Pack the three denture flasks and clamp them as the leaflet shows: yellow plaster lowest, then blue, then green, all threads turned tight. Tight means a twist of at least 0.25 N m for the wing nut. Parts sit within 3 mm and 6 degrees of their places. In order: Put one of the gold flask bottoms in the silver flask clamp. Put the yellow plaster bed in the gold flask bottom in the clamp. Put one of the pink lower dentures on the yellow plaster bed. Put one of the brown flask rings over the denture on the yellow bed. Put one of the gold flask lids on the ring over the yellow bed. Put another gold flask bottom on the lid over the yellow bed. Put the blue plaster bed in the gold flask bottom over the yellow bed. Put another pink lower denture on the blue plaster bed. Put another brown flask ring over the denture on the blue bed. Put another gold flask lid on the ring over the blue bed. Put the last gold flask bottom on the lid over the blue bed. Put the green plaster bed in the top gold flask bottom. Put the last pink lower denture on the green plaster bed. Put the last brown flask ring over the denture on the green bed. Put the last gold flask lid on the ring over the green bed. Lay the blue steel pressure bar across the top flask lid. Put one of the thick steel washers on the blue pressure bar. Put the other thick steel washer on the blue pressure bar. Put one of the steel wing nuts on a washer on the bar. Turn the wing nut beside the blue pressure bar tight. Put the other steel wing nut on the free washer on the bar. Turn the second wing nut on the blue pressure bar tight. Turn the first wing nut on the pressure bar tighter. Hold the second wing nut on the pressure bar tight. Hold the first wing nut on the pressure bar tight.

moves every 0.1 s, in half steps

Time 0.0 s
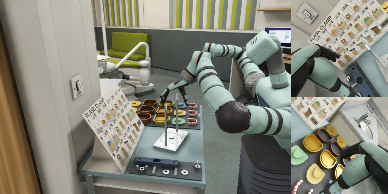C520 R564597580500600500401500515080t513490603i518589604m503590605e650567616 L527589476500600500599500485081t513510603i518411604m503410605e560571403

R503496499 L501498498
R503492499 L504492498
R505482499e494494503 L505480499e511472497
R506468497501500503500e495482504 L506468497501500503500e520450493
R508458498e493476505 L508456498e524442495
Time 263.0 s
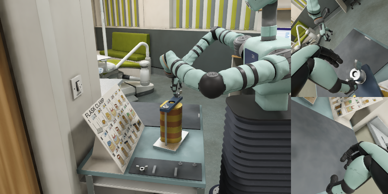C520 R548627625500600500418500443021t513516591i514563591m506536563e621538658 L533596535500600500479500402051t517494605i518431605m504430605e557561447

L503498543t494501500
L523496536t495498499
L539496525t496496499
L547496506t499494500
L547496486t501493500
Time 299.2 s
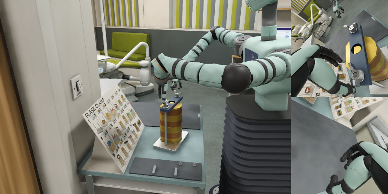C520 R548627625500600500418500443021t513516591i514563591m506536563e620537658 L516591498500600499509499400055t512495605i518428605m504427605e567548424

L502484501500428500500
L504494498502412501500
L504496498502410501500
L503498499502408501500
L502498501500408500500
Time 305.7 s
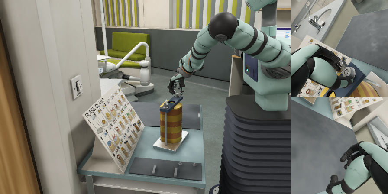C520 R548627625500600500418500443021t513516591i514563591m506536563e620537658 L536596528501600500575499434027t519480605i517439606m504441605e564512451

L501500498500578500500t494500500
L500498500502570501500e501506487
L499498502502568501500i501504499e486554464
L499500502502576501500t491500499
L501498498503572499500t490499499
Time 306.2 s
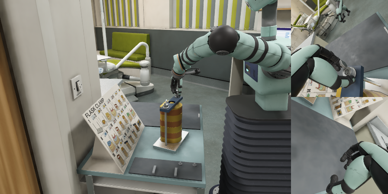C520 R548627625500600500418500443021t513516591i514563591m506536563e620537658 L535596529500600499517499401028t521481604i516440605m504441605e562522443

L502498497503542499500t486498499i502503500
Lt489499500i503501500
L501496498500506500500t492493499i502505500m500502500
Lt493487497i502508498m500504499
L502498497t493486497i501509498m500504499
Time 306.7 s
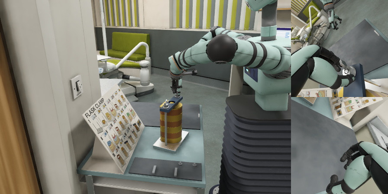C520 R548627625500600500418500443021t513516591i514563591m506536563e620537658 L535596529500600500506500400025t522479604i516440605m504444605e561529441

Lt492488497m500503499
Lt492492498i502507499m500501500
L500496500500512500500t492495499i502506499
L497496501501524498500t491496499i502505499m500499500
L497498501503530499500t490497500i502505500
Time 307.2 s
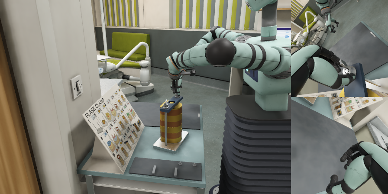C520 R548627625500600500418500443021t513516591i514563591m506536563e620537658 L535596529501600500496500400024t524479604i516440605m504445604e560532441

L497498501502530501500i502504500m500498501
L497498501500522500500m500499501
hold
L498498499t488498500i502503500
Lm500499500
Lt488499500i502502500
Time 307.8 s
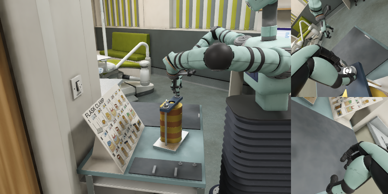C520 R548627625500600500418500443021t513516591i514563591m506536563e620537658 L535596529500600500485500401026t525480604i516439606m504444605e559536442

L498498499500512500500
L498498499500524500500
L498498499500528500500t487499500
L499498502500528500500
L500498500500522500500t487500500
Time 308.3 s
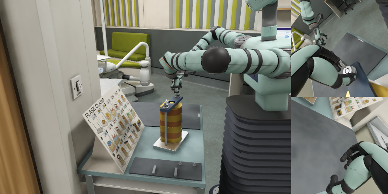C520 R548627625500600500418500443021t513516591i514563591m506536563e620537658 L535596529500600500467500405027t526480604i517439606m504443605e557539444

hold
Lt487498500
Lt486497500i501504499m500501500
Lt486495500i501505499
L498498499500512500500
L497498501501520498500
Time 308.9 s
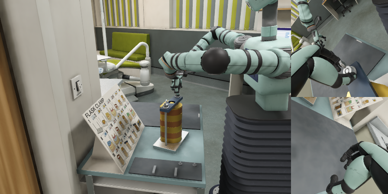C520 R548627625500600500418500443021t513516591i514563591m506536563e620537658 L535596529500600500463500407025t527479604i516439605m504444605e557540445

L496498502501522498500t487497500
L496498502500524500500t486498500i502504500
L497498501500518500500t485499501i502503500m500499500
hold
Lt484500501
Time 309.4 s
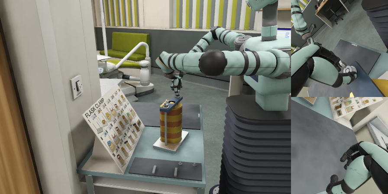C520 R548627625500600500418500443021t513516591i514563591m506536563e620537658 L535596530500600500452500412026t529479604i516439606m504443605e556542448

Li502502499
L497500501500506500500t484500500
L499498502500518500500
L499498502500534500500e491530527
L498498503500528500500t485497500i501504500
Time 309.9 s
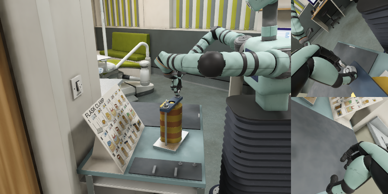C520 R548627625500600500418500443021t513516591i514563591m506536563e620537658 L535596530500600500442500418026t528479604i516438605m504443605e555544450

L499498502501514498500t485493499i501507499m500502499
Lt485492499i501508499m500503499
Lm500502499
L497498501500506500500t485494500i502507499
L498498503500518500500t485495500e495512520
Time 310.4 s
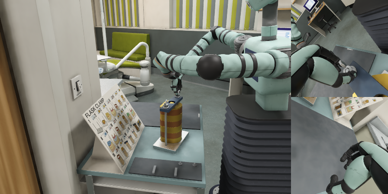C520 R548627625500600500418500443021t513516591i514563591m506536563e620537658 L535596530500600501438501421023t529477603i516438605m504445604e555546451

L500498504500532500500t485497500i502506499e492526534
L501498503498528499500t484498500i502505499m500499501
Lt484499501m500498501
Li502504500
L499498502500506500500i501505500
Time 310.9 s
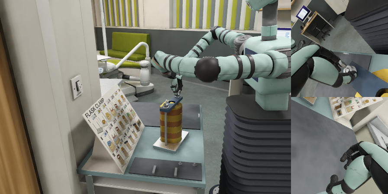C520 R548627625500600500418500443021t513516591i514563591m506536563e620537658 L535596530500600500428500431025t529478604i516439605m504444605e554549455

Li501504500
Lt483499500
L499498502500516500500t483500500i502503499
L500498504500532500500e494514534
L500500504500528500500
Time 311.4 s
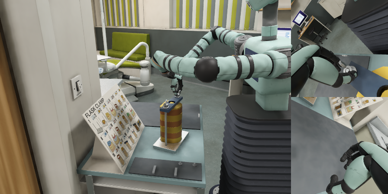C520 R548626625500600500418500443021t513516591i514563591m506536563e620537658 L535596530500600500421500439024t530478603i515438605m504443605e553550457

Lt484498501i502505500m500501500
L498498503t484493500i502508499m500502499
Lt484492499i502509498
Lt483496500i502507499m500501500
L501498503498514499500t482498500i502506499m500499500
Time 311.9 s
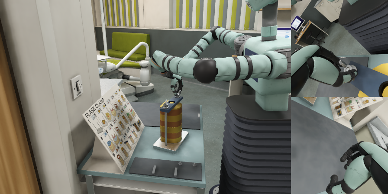C520 R548626625500600500418500443021t513516591i514563591m506536563e620537658 L535596531500600501418501442022t531477603i515438605m504445604e553551458

L502498504498526499500t482499501i502505499
L501498503500524500500m500499500
L500498504t482497501i502506499
Lt482496500i503507499m500501500
hold
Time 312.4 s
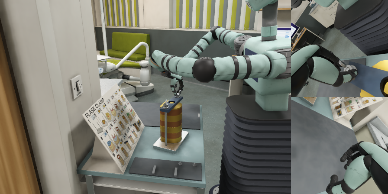C520 R548626625500600500418500443021t513516591i514563591m506536563e620537658 L535596531500600501413500450022t532476602i515438605m504444604e553551461

Lt487497501i502507499
L500498500498492499500t487499501i502506499m500499500
L502498497498478499500t486504502i502502500m500495501
L504498493500470500500t486508502i502498500m500492501
L504498493500466500500t488508502
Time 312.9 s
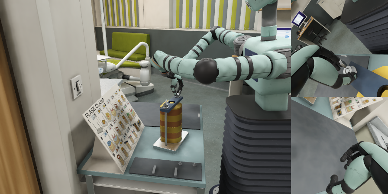C520 R548627625500600500418500443021t513516591i514563591m506536563e620537658 L536596530500600500425500434029t526480604i516439605m504439605e554551456

L504498493500466500500t488508501i501497500
L504498493500464500500t489507500i502497500m500498500
L504498493501448498500t487504499
L505496496501432498500t487502499
L505482496500448500500t489500499
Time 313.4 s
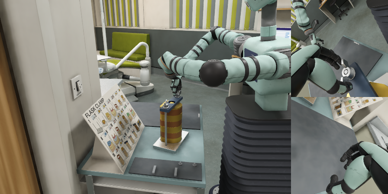C520 R548627625500600500418500443021t513516591i514563591m506536563e620537658 L536596529501600500464500407039t508488604i518435605m504436605e557550444

L502466497502480501500t498499500i500501500m500502500
L499466495502492501500t505498501i499500500m500501500
L495474488500488500500t507493500i499503500m500502499e506480485
L490480473501478498500t505496500m500502500e512478475
L483482461501472498500t503496500
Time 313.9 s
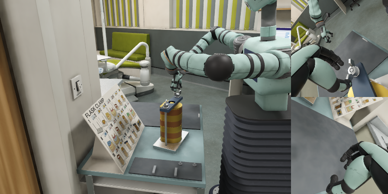C520 R548627625500600500418500443021t513516591i514563591m506536563e620537658 L534589525501600500481500402032t512483604i517438605m504439605e559543439

L477484448500470500500t501501500i500500501m500500501
L473490438500468500500t501498500i500501500m500501500
L469492434500466500500t501492499i500506499m500503499
L465494432500466500500t500500501i500502500m500501500
L467498433500466500500
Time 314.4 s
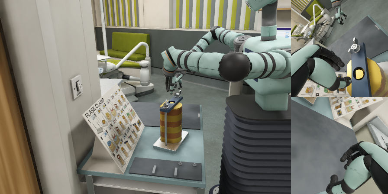C520 R548627625500600500418500443021t513516591i514563591m506536563e620537658 L525587508501600501512501401026t513480604i517441605m504440605e567540426

L471502437500466500500
L476504445497468501500t500501500i500499500m500499500
L480506454497470501500
L484508468500474500500
L490510481500482500500
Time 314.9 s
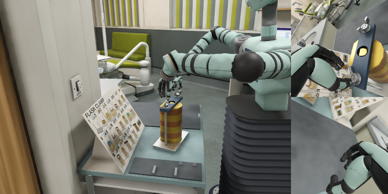C520 R548627625500600500418500443021t513516591i514563591m506536563e620537658 L519589496501600500539500408030t513482605i517440605m504439605e573539419

L497508489499490502500
hold
hold
L502502501
L501510503e494500506
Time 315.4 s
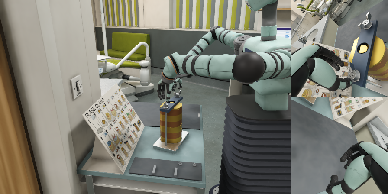C520 R548627625500600500418500443021t513516591i514563591m506536563e620537658 L518591495500600500542500409030t513482605i517440605m504439605e573539418

L502516501
L503518499
L503516499
L503512499500506500500t500498500i500502500m500502500
L500506500500534500500t500495499i500503499
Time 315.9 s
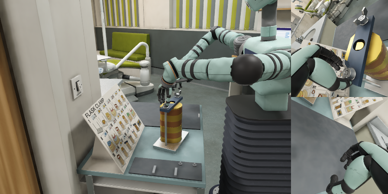C520 R548627625500600500418500443021t513516591i514563591m506536563e620537658 L518596496500600500537500407028t513481605i517440605m504440605e572541418

L500500500500562500500t500499500i500502500
L499498502500574500500
L498498503500572500500
L501498503502546501500t494499500i501501500
Lt493498500
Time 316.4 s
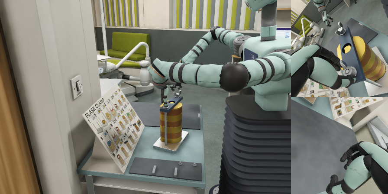C520 R548627625500600500418500443021t513516591i514563591m506536563e620537658 L517596496500600501485501401029t523483605i516441605m504441605e566548425

L504498498500506500500t489497500i503501500
Lt488496499
L504498500t487495499
L503498502500506500500t486495499i503503500
L501496503500518500500t488494499i502503500m500501500
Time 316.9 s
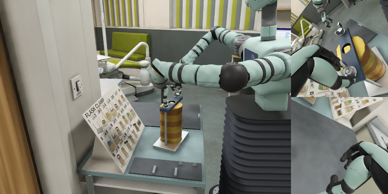C520 R548627625500600500418500443021t513516591i514563591m506536563e620537658 L517596496500600501483501402030t523483605i516440605m504441605e566548426

L495496504500530500500t490489498i502506499m500503499
L495498504499524502500t492485497i501509498m500504499
hold
hold
L498498503498520499500t487487498
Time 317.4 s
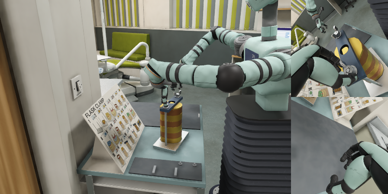C520 R548626625500600500418500443021t513516591i514563591m506536563e620537658 L517596496500600501470501405027t528482604i515440605m504445604e564549429

L498496503498532499500t487488498i502508499
L500496504500524500500i502507499
Lt483489499
hold
Lt481489499m500499500
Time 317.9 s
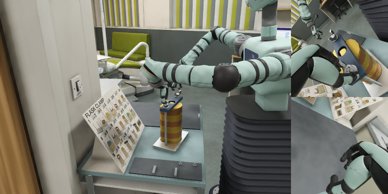C520 R548626625500600500418500443021t513516591i514563591m506536563e620537658 L517596497500600501459501409028t533483604i514440605m503445604e562550432

L501496503497504501500t489492500i501505499
L502496501497490501500t496497500i501502500m500499500
L505496499500476500500t499500500i500499500e511490481
L506496497500468500500t500501500m500499500
L509496496500466500500t501501500i500498500m500498500
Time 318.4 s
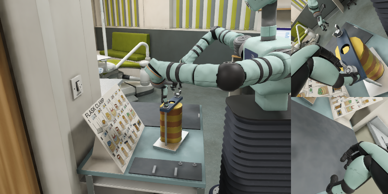C520 R548627625500600500418500443021t513516591i514563591m506536563e620537658 L517596497500600500479500402030t533484604i514439605m503444604e564548428

L509498496500466500500t499502500i500497500m500496500
L509498496500460500500t491502501i501497500m500494501
L506496497500442500500
L504494498502430501500t491500501i502499500
L503480499502452501500t491499500i502500500m500498500
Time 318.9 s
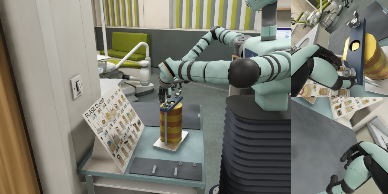C520 R548627625500600500418500443021t513516591i514563591m506536563e620537658 L518595496500600500528500404037t523486605i516436605m503438605e571543420

L502464501t489496500i502503500m500501500
L505466507500504500500i502502500e496484507
L512474516500514500500t495492499i501505500m500503500e490490513
L521478533500522500500t498499500i500501500m500501500e484496521
L529480549500528500500t500494499i500505499m500503499e476502530
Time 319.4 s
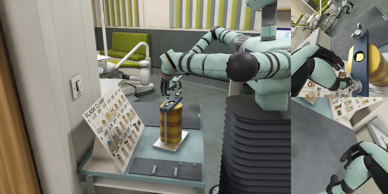C520 R548627625500600500418500443021t513516591i514563591m506536563e620537658 L521588502500600500519500402028t513480604i518440605m503440605e570539421

L538486563500530500500t499502500i500499500m500499500e472500537
L543490573500532500500i500499500m500499500
L545494579500532500500
L542498575503532499500
L537504565503532499500
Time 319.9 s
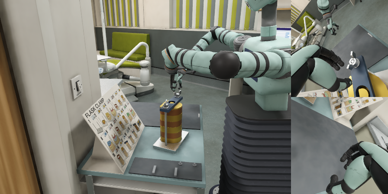C520 R548627625500600500418500443021t513516591i514563591m506536563e620537658 L532587522500600500489500401030t513482604i518439605m503439605e562540433

L531508550500528500500
L522510534500522500500
L515510518502516501500
L508506507
hold
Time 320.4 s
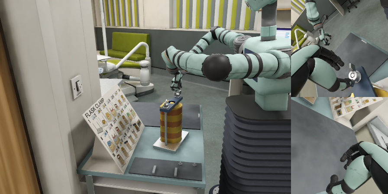C520 R548627625500600500418500443021t513516591i514563591m506536563e620537658 L536590529500600500474500403030t513482604i518439605m503439605e558544441

hold
L501504498500502500500
L501514498
L501518498500502500500
L502518497500502500500
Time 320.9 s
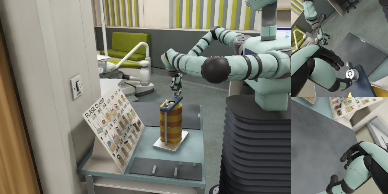C520 R548627625500600500418500443021t513516591i514563591m506536563e620537658 L536594529500600500472500404030t513482604i518439605m503439605e558546442

L502516497
L502510497500504500500t500498500i500502500m500502500
L501504498500518500500t500497500m500501500
L500500500500532500500t500499500i500501500m500502500
L502498501500540500500t500497500i500502500m500501500
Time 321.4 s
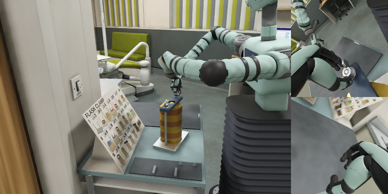C520 R548627625500600500418500443021t513516591i514563591m506536563e620537658 L536596529500600500456500410028t514481604i518441605m503441605e557549444

L501498503500540500500t500490498i500505499m500502499
L499498502500540500500t499484496i500509498m500504499e490502538
L501498503500542500500m500504499
L502498504500542500500t496487497
L502498504502540501500t493489497i501508498
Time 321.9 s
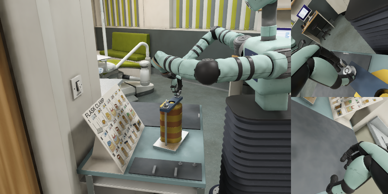C520 R548627625500600500418500443021t513516591i514563591m506536563e620537658 L535596530501600500426501433021t524477603i516442605m503445604e554551454

L503498502502526501500t491491498i501506499
Lt489497500i502504500m500499501
L504498498499504502500t488499501i502503500m500498501
Lt487500501i502502500
L501498498500506500500t487502501i502501500
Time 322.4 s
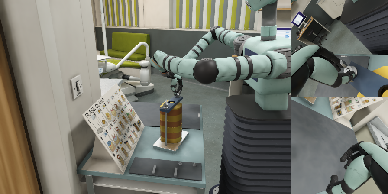C520 R548627625500600500418500443021t513516591i514563591m506536563e620537658 L536596530500600500422500437020t526476604i515442605m503443605e554551457

L499498502500518500500m500499500
L499498506500528500500m500499500
L499498506500522500500
hold
hold
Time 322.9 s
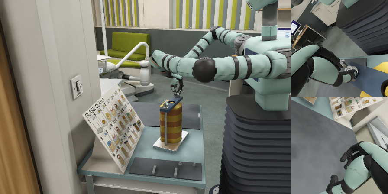C520 R548626625500600500418500443021t513516591i514563591m506536563e620537658 L536596531500600500415500447022t531476603i515441605m503442605e553551461

L498500503500518500500
L500500504500530500500e497512533
L500500504500524500500
hold
hold
hold
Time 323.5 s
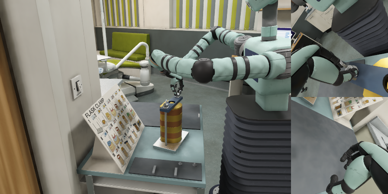C520 R548626625500600500418500443021t513516591i514563591m506536563e620537658 L536596531500600500410500457021t533475602i515441605m503442605e553552464

L499500502500520500500
L501500503500532500500e501516535
L501500503498524499500t479503502
hold
hold
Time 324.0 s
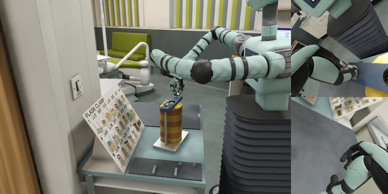C520 R548627625500600500418500443021t513516591i514563591m506536563e620537658 L536596531500600500405500468021t534475602i515441605m503442605e553554467

L502498501500520500500e503540527
L502500501500524500500e509570537
L499502502
Le503514518
hold
